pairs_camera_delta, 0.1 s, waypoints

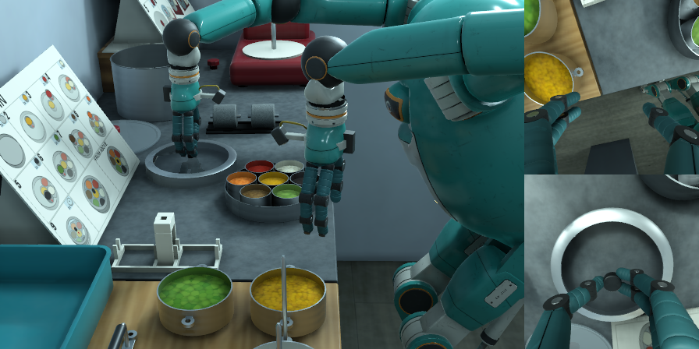R -150 -58 1480, 3 90 44, -20 43 -88, 15, tips 0 -18 145, 12 14 147, -12 15 146. L 98 53 1089, 3 90 44, 37 -42 83, 88, tips 0 53 146, 12 -52 147, -12 -52 147. Base. Camera 1463, -3 -90 -44

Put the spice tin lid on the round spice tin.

R: position x=+1 y=-22 z=-13 rotation rx=+0.1 ry=+0.5 rz=+0.2 grip=-15 thumb thumb_x=+0 thumb_y=+20 thumb_z=-8 index index_x=+0 index_y=-15 index_z=-6 middle middle_x=+0 middle_y=-13 middle_z=-5 | L: position x=+0 y=+0 z=+0 rotation rx=+0.2 ry=-0.7 rz=+0.2 grip=+1 thumb thumb_x=+0 thumb_y=+1 thumb_z=+0 index index_x=+0 index_y=+0 index_z=+0 middle middle_x=+0 middle_y=+0 middle_z=+0 | base forward=+1 left=+1 turn_left=+0.0
